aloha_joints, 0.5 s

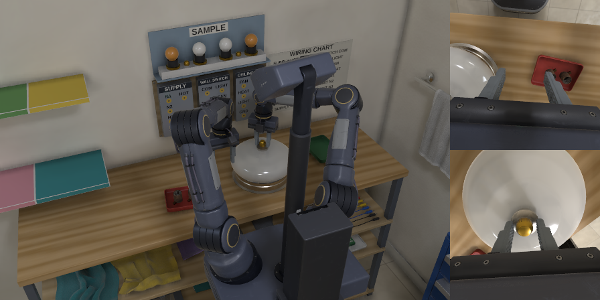R joints 17 43 49 83 -50 82 -97, 515 -147 1024, 0 0 -100, -67 -74 0, 36. L joints -45 20 -17 101 -13 71 34, 387 66 1082, 0 0 -100, 0 100 0, 62. Torso joints 533. Base. Camera -819 460 2042, 77 -26 -58, -34 -94 -3
[-0.789, 0.354, -0.290, 1.755, -0.218, 1.231, 0.596, 0.56, 0.294, 0.751, 0.861, 1.456, -0.868, 1.428, -1.691, 0.33, 0.533, 0.000, 0.000, 0.000]

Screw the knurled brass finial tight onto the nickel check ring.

[-0.789, 0.354, -0.290, 1.755, -0.218, 1.230, 0.597, 0.56, 0.353, 0.806, 0.984, 1.456, -0.951, 1.485, -2.365, 0.20, 0.533, 0.000, 0.000, 0.000]
